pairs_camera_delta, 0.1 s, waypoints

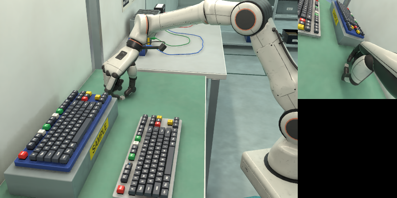R -105 -4 1190, -3 90 44, -73 28 -62, 11, tips 24 44 155, 25 90 157, 8 61 105, -14 57 94, -30 55 84. Camera 564, 0 -88 -47

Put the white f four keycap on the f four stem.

position x=+0 y=+0 z=+0 rotation rx=+0.1 ry=-0.5 rz=-0.1 grip=-7 thumb thumb_x=+0 thumb_y=+4 thumb_z=+0 index index_x=+1 index_y=-6 index_z=+0 middle middle_x=+0 middle_y=+1 middle_z=+0 ring ring_x=+0 ring_y=+0 ring_z=+0 little little_x=+0 little_y=+0 little_z=+0
